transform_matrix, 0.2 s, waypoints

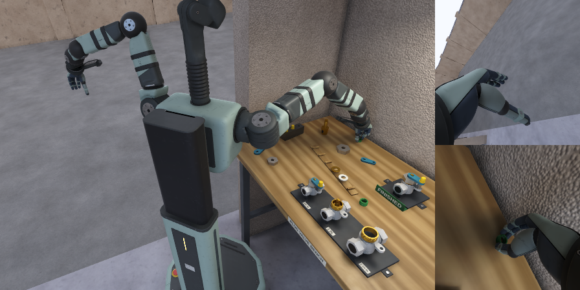R 601 -505 15, 0 -1 -100, 94 -35 0, 18, tips 13 23 104, 20 53 105, 5 54 105, -9 34 55. L 75 629 319, 0 3 -100, -31 -95 -2, 81, tips 13 10 103, 18 -89 104, 3 -89 105, -11 -90 102. Base. Camera -662 -470 810, 70 41 -58, 46 -88 -7
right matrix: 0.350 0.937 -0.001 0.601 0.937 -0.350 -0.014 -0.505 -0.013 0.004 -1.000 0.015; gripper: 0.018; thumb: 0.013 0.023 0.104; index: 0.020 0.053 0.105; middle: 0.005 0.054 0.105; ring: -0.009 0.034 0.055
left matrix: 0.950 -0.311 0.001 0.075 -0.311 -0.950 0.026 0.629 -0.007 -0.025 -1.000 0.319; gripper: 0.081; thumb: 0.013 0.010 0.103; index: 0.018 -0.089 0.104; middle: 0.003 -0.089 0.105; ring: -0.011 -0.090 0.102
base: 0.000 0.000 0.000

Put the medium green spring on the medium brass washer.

right matrix: 0.344 0.939 0.003 0.601 0.939 -0.344 -0.017 -0.505 -0.015 0.009 -1.000 0.024; gripper: 0.003; thumb: 0.014 0.032 0.102; index: 0.020 0.051 0.105; middle: 0.005 0.050 0.104; ring: -0.009 0.034 0.054
left matrix: 0.950 -0.311 0.004 0.075 -0.311 -0.950 0.027 0.629 -0.004 -0.027 -1.000 0.319
